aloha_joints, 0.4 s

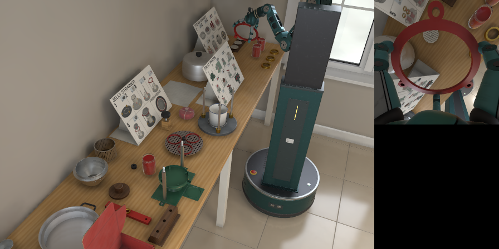R joints -48 21 109 25 -77 145, 386 416 1092, 22 29 -93, -5 -95 -31, 148, tips 0 -94 146, 79 46 147, -82 47 145. Torso joints 812. Base. Camera -2036 85 2144, 76 23 -61, 30 -95 0
[-0.837, 0.374, 1.907, 0.439, -1.338, 2.530, 1.00, 0.000, -0.094, 0.146, 0.079, 0.046, 0.147, -0.082, 0.047, 0.145, 0.812, 0.000, 0.000, 0.000]

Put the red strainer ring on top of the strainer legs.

[-0.856, 0.502, 1.950, 0.424, -1.492, 2.606, 1.00, 0.000, -0.076, 0.152, 0.054, 0.031, 0.154, -0.056, 0.032, 0.153, 0.812, 0.000, 0.000, 0.000]
